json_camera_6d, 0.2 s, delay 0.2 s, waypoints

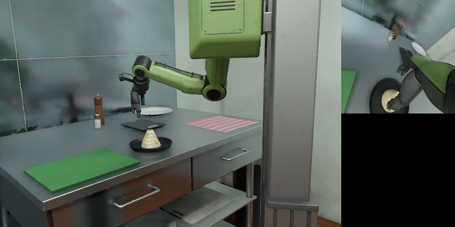R -141 -5 1301, 3 98 20, -25 -19 95, 80, tips 15 -1 124, 24 94 125, 6 95 125, -10 40 66. Base. Camera 411, -3 -98 -20
{"arm": {"position": [-0.141, -0.005, 1.301], "rotation": [-0.969, 0.079, -0.235, -0.246, -0.187, 0.951], "gripper": 0.080, "thumb": [0.015, -0.001, 0.124], "index": [0.024, 0.094, 0.125], "middle": [0.006, 0.095, 0.125], "ring": [-0.010, 0.040, 0.066]}, "base": [0.000, 0.000, 0.000]}

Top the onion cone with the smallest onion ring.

{"arm": {"position": [-0.153, -0.008, 1.292], "rotation": [-0.952, 0.090, -0.293, -0.305, -0.181, 0.935], "gripper": 0.079, "thumb": [0.015, 0.000, 0.125], "index": [0.024, 0.094, 0.125], "middle": [0.006, 0.094, 0.125], "ring": [-0.010, 0.040, 0.065]}, "base": [0.000, 0.000, 0.000]}
